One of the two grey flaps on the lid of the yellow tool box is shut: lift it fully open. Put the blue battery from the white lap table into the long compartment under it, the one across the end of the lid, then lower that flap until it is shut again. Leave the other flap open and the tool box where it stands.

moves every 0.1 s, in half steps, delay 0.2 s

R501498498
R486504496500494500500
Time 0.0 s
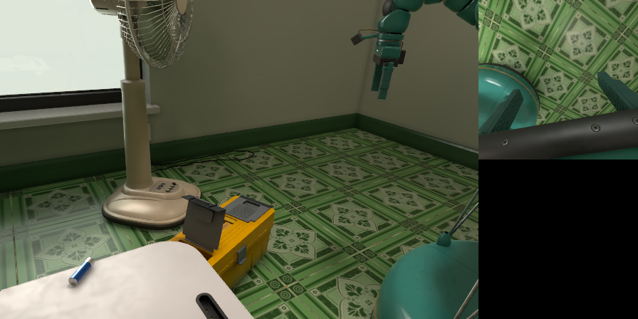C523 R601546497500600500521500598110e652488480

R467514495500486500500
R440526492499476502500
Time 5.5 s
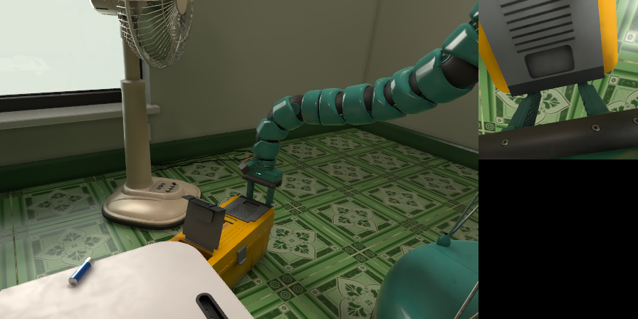C523 R521634483495600493417500556053e569547463

hold
R501498498500500500482
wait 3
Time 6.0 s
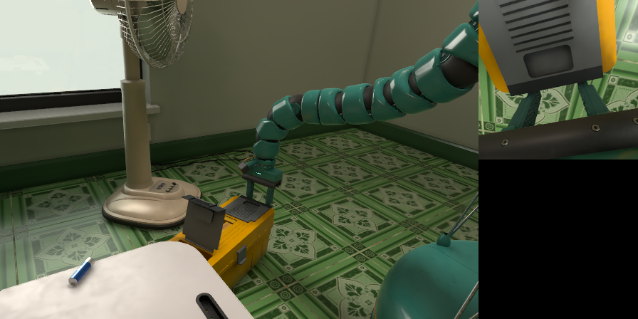C523 R521634483495600493417500556053e569547463

hold
hold
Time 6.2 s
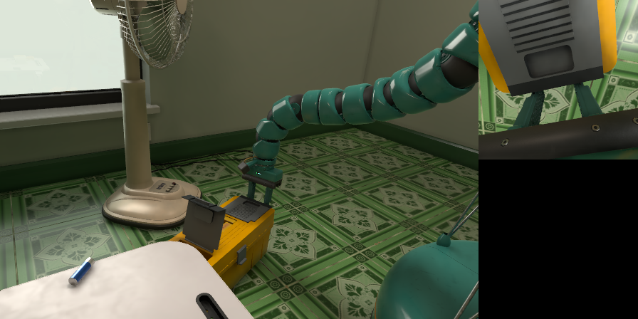C523 R521634483495600493417500556043e569547463

R502492501
R501478503503500499500
R501462503503500497500
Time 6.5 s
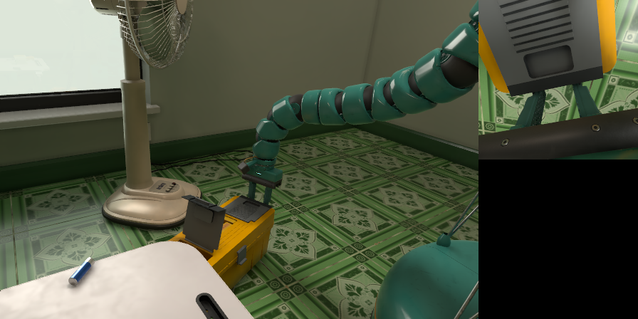C523 R521634483495600493417500556039e569547463

R500444500506500496500
R495436496508500497500
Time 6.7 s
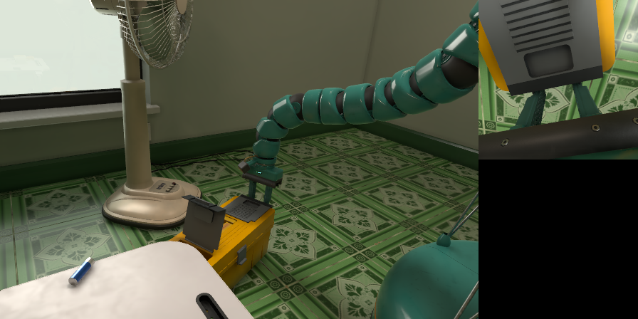C523 R521632483495600493417500556039e570546463

R491434490508500497500
R487438484506500496500
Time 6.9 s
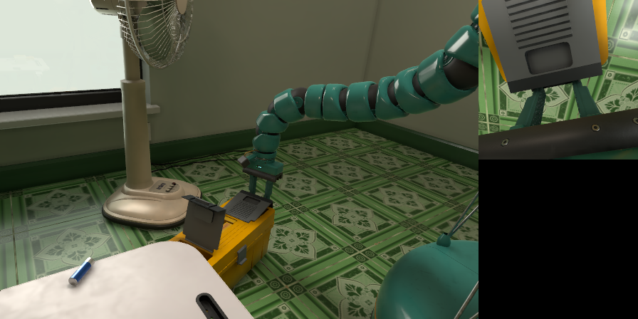C523 R522626483497600496417500556040e571544464

R484438476506500496500
R477442471506500496500
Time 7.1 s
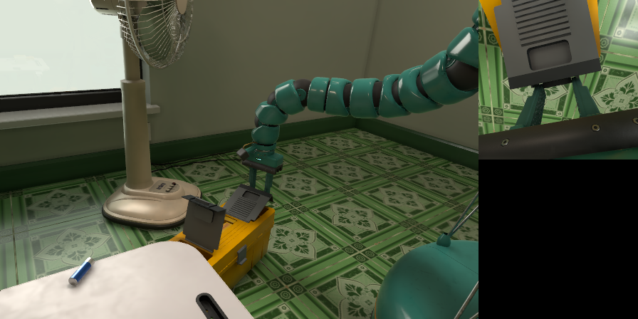C523 R521620482499600499417500555040e572542465

R475446466506500496500e476470490
R471452460506500496500
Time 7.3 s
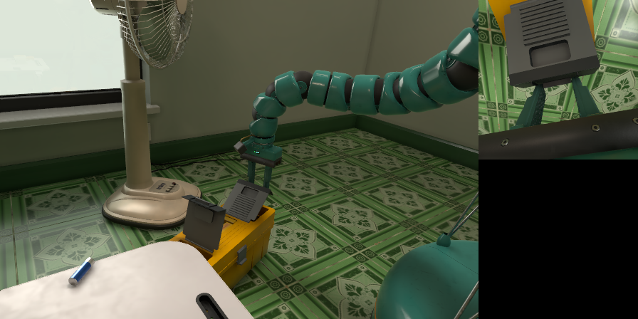C523 R520613480501600502417500556040e571539465

R469458455506500496500
R464464450505500498500
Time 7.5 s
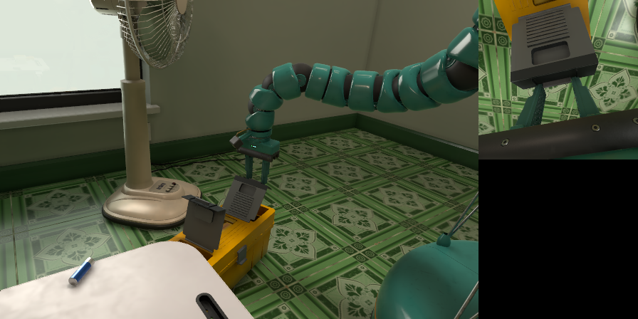C523 R517608477503600505417500556039e569536463

R465472449506500496500
R465480449508500497500e458480456
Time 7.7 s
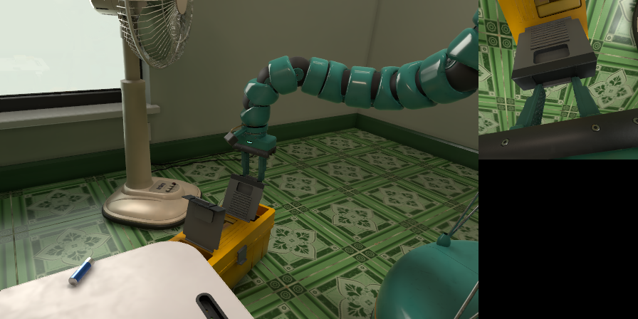C523 R514603472505600507417500556040e565534461

R466486451506498496500
R468492456505498498500
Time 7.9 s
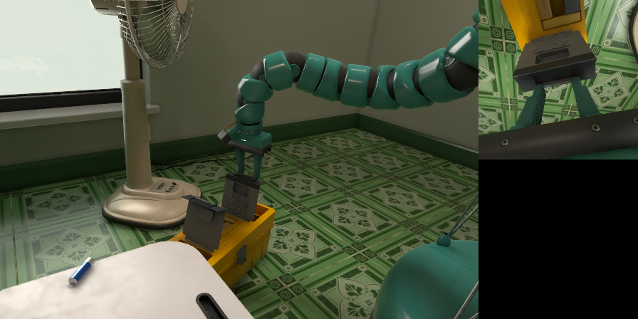C523 R511600467507599510417500556040e561532457

R474496463504500500500
R483498478504500500500
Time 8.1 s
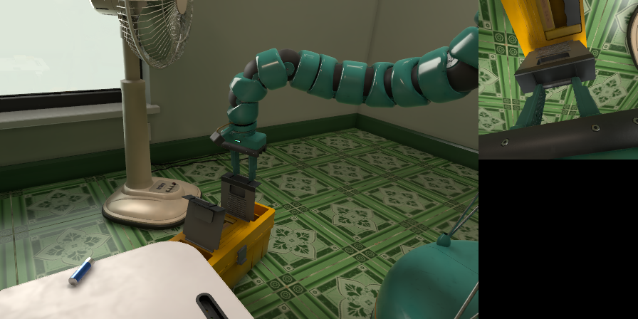C523 R508599464508599512417500556040e556530452

R492498488
hold
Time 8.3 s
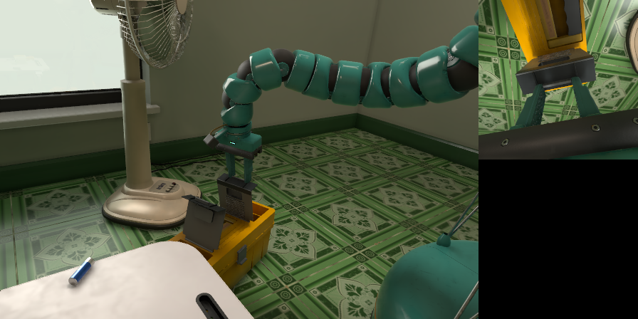C523 R505598459509599513417500556040e553530448

hold
R500498500499500502536
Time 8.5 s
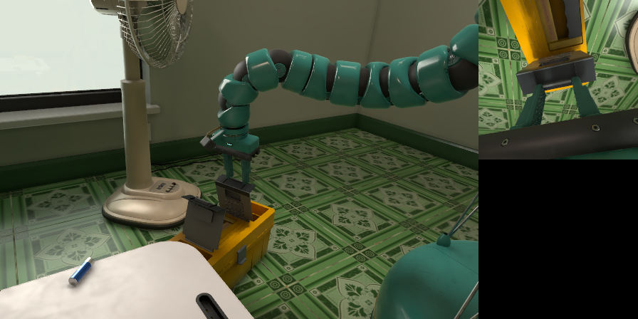C523 R504598457510598515417500556040e552530446

hold
hold
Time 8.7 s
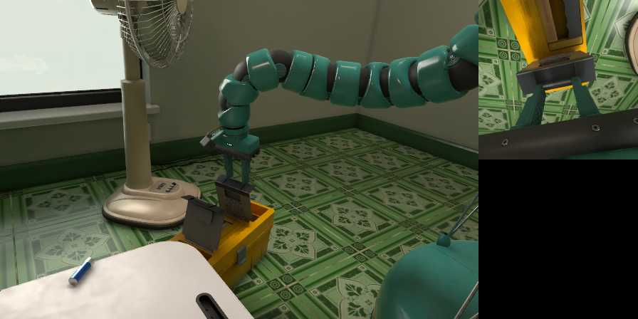C523 R504598457510598515417500556039e552530446

hold
R500500500500500500500
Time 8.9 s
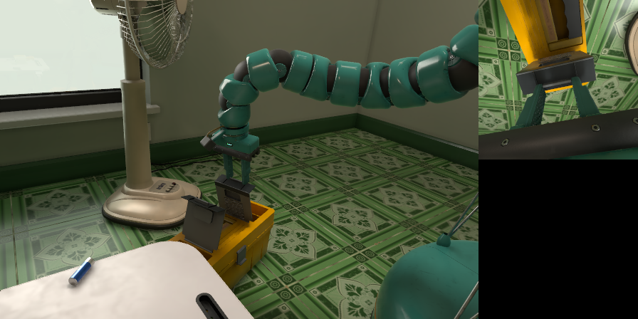C523 R504598457510598515417500556050e552530446

hold
R501498498
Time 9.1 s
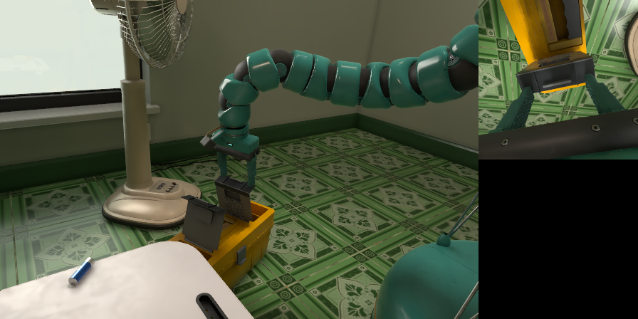C523 R504598457509598515417500556076e552530447

R501486498
R498470495
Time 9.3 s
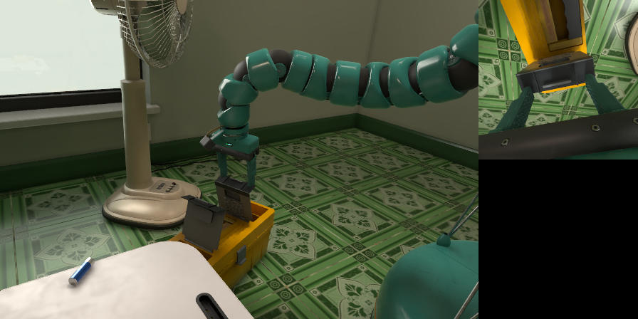C523 R504598457510598515417500556076e552530446

R483462473500508506500
R469464446500518515500
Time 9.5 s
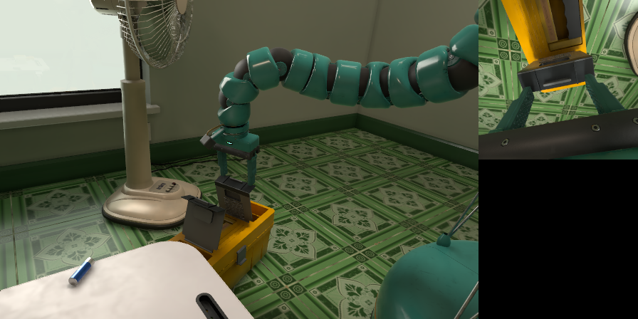C523 R504597457509598515417500556076e552530447

R455472422501526522500e495488472
R448482411500530526500e490490461
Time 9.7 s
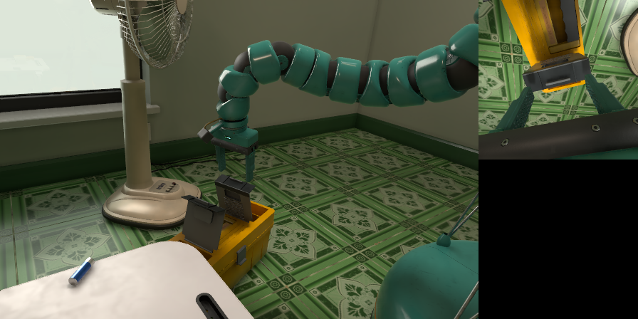C523 R501593453507599514419497559076e552528447

R444488405497530527500e489498450
R443490404497530529500
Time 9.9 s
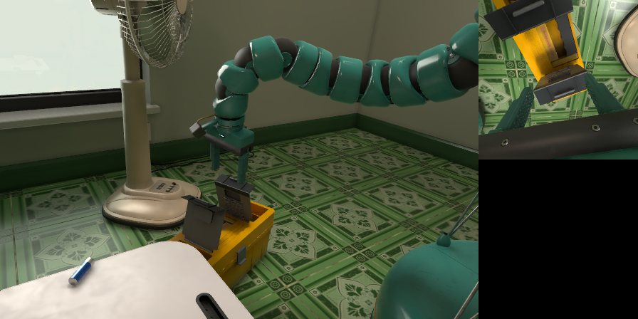C523 R496590445499599515426490567076e551527444

R443488404495532528500
R443490404494532530500
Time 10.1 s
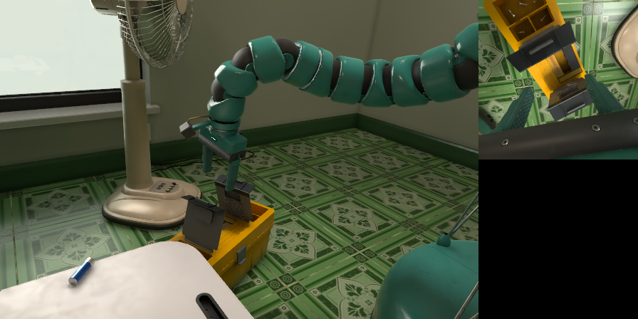C523 R492589437493599514433485573076e550527439

R443490404492530529500
R443488404492530529500
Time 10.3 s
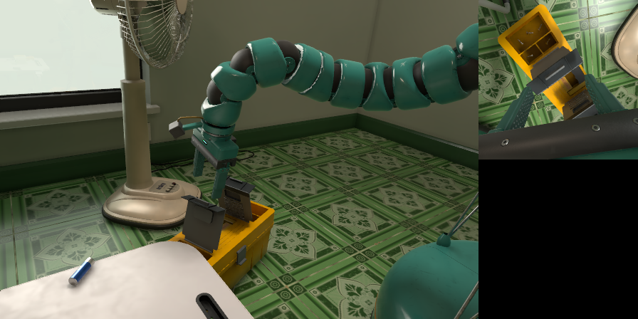C523 R486588427485598514444480581076e548528432

R443490402490530528500
R443490404489530530500
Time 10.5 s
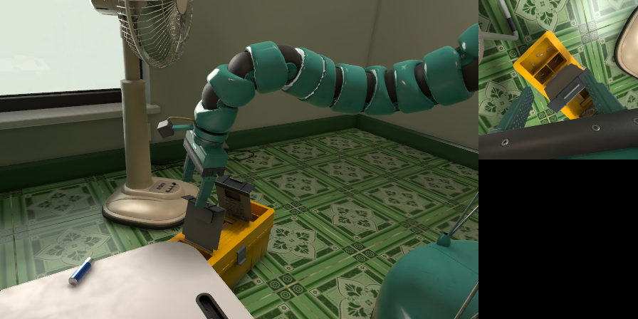C523 R479588417476596513456477587076e547529425

R444490405488528529500
R443486404485528531500
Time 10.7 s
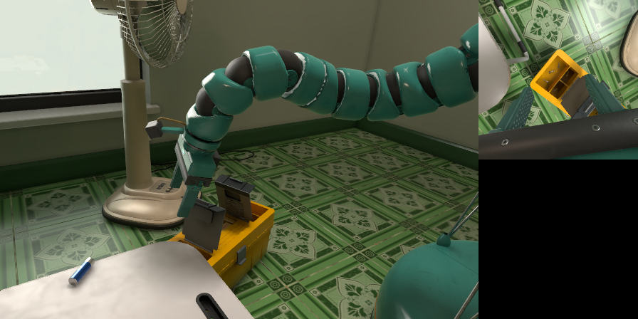C523 R472587404467593513472477593076e545530417

R443486404485528531500
R444488405485528531500
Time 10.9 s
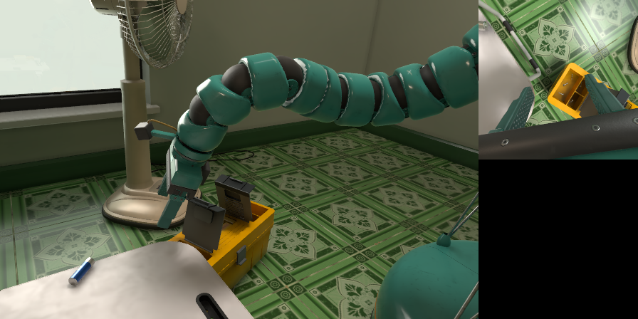C523 R466586394459590513484479597076e544531409

R444486405483526530500e495488404
R446486406481524529500e494480402
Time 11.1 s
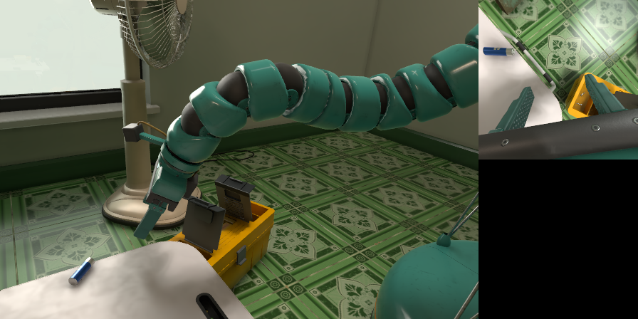C523 R460585384451586513497484599076e543531399

R455488420483520525500
R467488439488516519500
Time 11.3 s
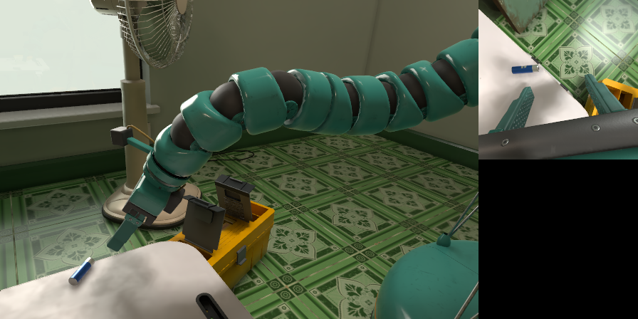C523 R454584374444582512507491599076e542530389

R484492465494508510500
R494492484498502506500
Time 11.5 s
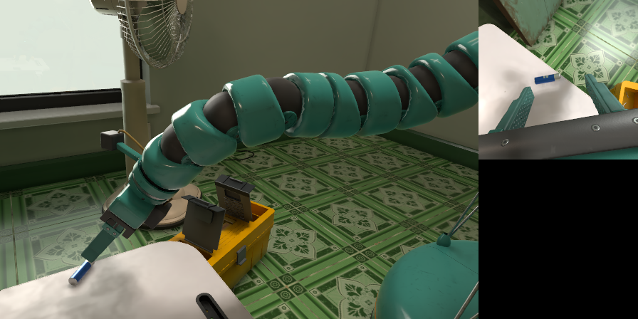C523 R449583366438578511515498599076e541528379

R499500502501500503500
hold
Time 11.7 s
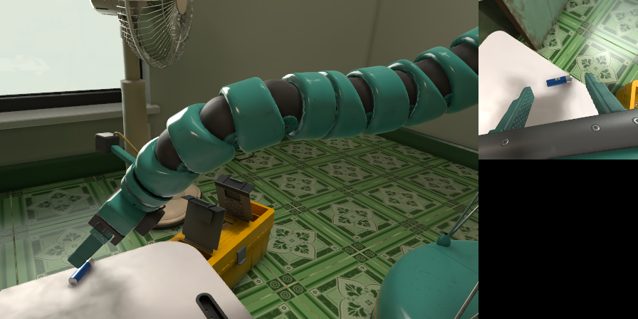C523 R448582363436576511518500598076e541525374

hold
hold
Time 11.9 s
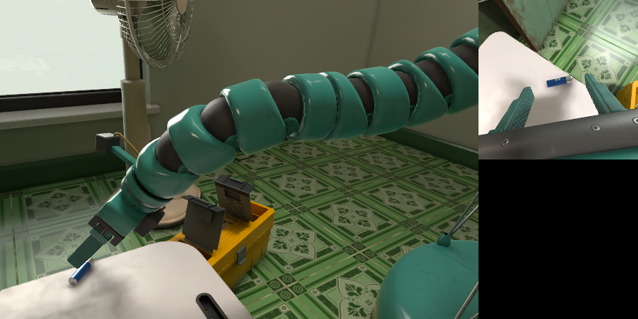C523 R447582363436576511518500598076e541526374

R483526504500498500494e482498490
R467550506500494500500e464488483
R467548501e457480484
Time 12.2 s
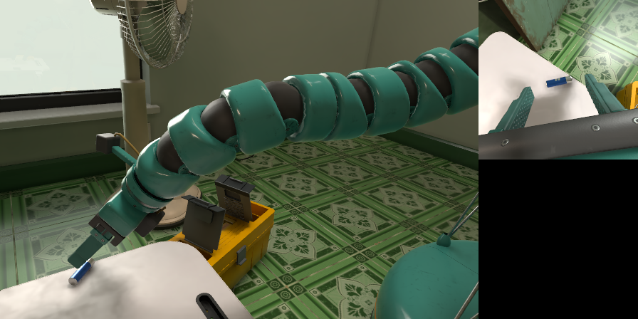C523 R447582363435576511517500598076e541526374

R478538500e460480492
R486526498e470490500
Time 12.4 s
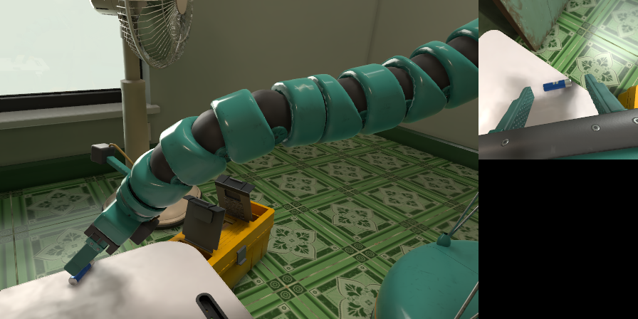C523 R445587364436576511517500599076e537525371

R488516497e477498508
R494506498500498500500
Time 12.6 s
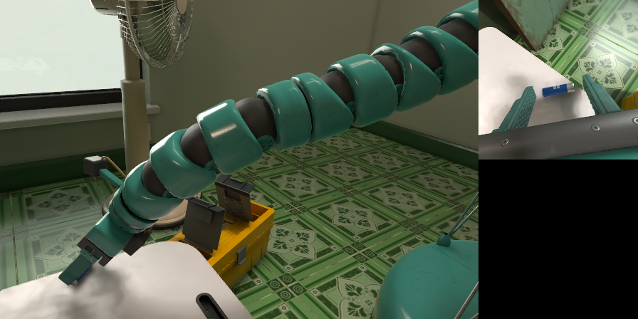C523 R442592364435575510515500599069e533523370

R498500499
hold
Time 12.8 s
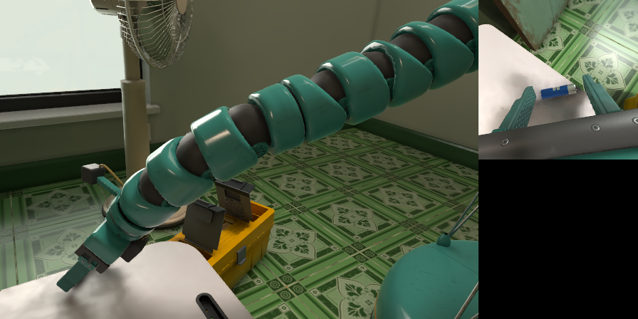C523 R440595364435575510515500599070e531523371

hold
hold
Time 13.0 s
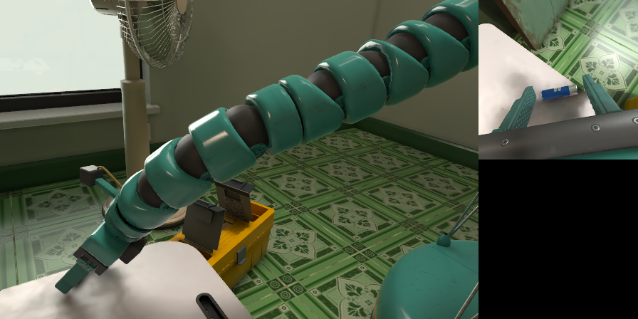C523 R440595364435575510514499599070e530523371

hold
R503500499
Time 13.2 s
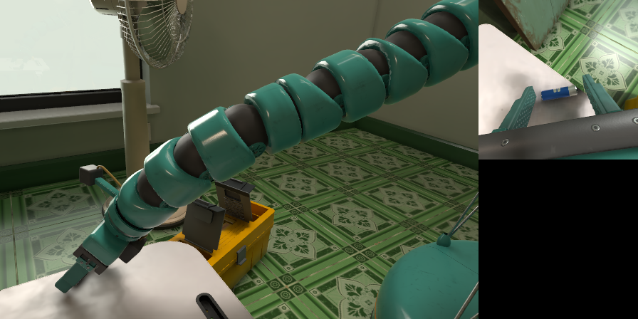C523 R440595364435575510514500599070e530523371

hold
hold
R502498501
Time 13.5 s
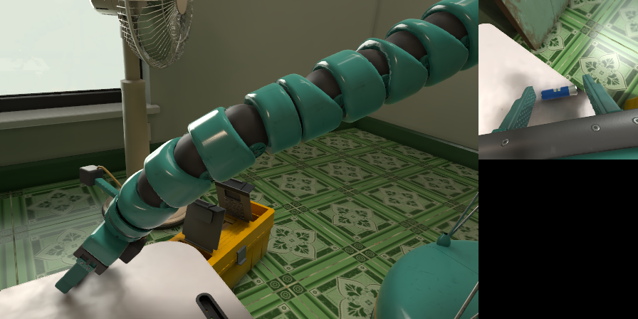C523 R440595364435576510514500599070e530523371

hold
hold
R502498501500500500460
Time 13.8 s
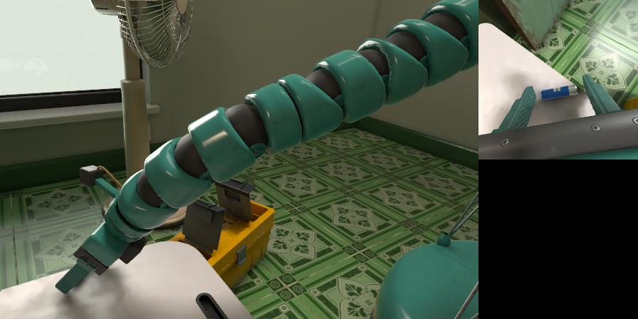C523 R440595364435576510514500599070e530523371

R502498501500500500460
R503498499500500500460
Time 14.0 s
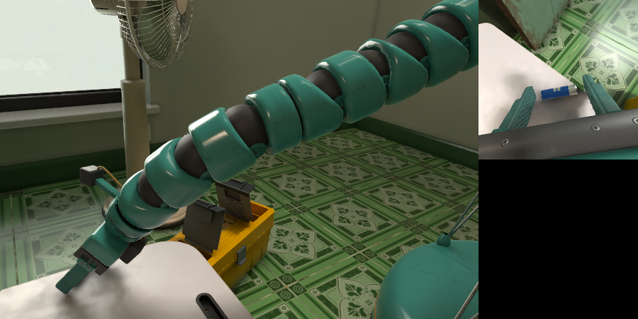C523 R440595364435576510514500599070e530523371

hold
R500498500500500500460
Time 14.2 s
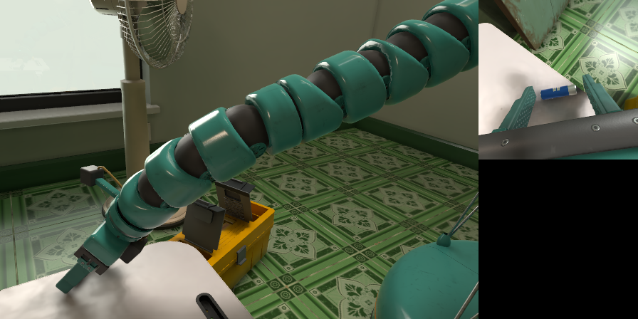C523 R440595364435576510514500599070e531523371

R500498500500500500460
R502498501500500500490
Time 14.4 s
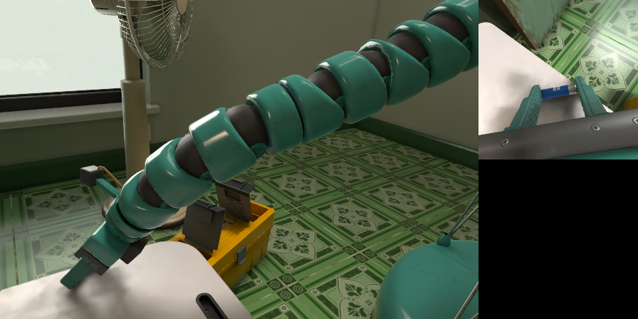C523 R440595364435576510514500599049e531523371

R502498501500500500490
R504492502500500500490
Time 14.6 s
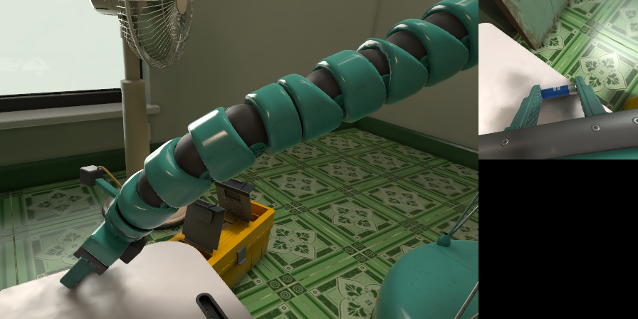C523 R440595364435576510514500599049e530523371

R509480499
R516462498
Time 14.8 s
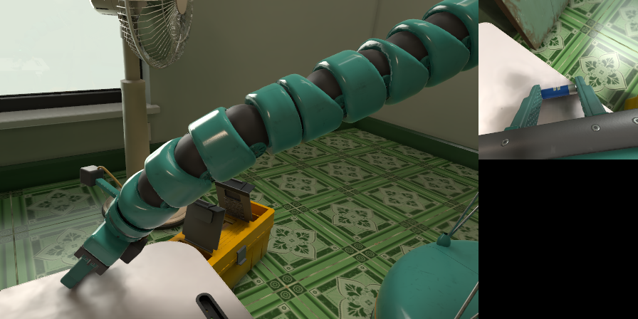C523 R440595364435576510514500599049e531523371

R520446498
R521446507502498501500e538520529
